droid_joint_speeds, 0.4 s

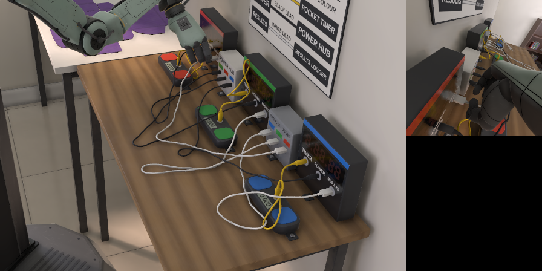R joints -81 35 68 -43 -105 122, 330 587 853, 25 27 -93, 72 -69 -1, 2, tips 22 40 129, 24 72 131, 8 52 87, -13 48 78. Torso joints 620. Base. Camera 1005 -901 1702, -34 75 -57, 90 43 4

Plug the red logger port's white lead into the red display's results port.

[0.28, -0.30, 0.80, -0.07, -0.19, -0.83, 0.86, 0.000, -0.021, 0.000, -0.002, 0.021, 0.000, 0.000, 0.000, 0.000, 0.000, 0.000, 0.003, 0.000, 0.000, 0.000, 0.000]
